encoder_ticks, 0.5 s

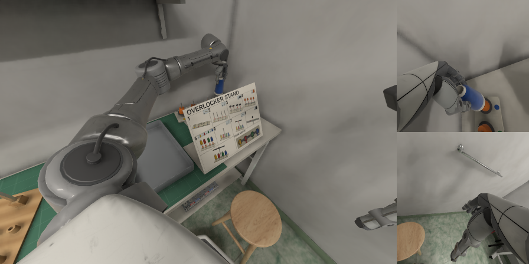R joints 133 59 -93 134 -68 102 -31, 350 -161 322, 0 0 -100, 54 -84 0, 104, tips 9 -10 133, 25 112 135, 7 113 135, -11 113 131. L joints 74 59 -59 62 73 -62 21, 840 453 204, 0 0 -100, -100 -1 0, 38, tips 14 -23 134, 26 -77 136, 7 -77 135, -11 -46 60. Torso joints 651. Base. Camera 120 52 553, 56 45 -70, 62 -78 0
3563,2721,991,3574,1269,3204,1698,104,9,-10,133,25,112,135,7,113,135,-11,113,131,2892,2716,1378,2759,2882,1340,2291,38,14,-23,134,26,-77,136,7,-77,135,-11,-46,60,651,0,0,2048

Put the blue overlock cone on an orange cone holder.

3563,2721,991,3574,1269,3204,1698,104,9,-10,133,25,112,135,7,113,135,-11,113,131,2847,2715,1383,2776,2863,1383,2305,23,14,-38,131,24,-68,134,7,-72,133,-11,-46,60,651,0,0,2048
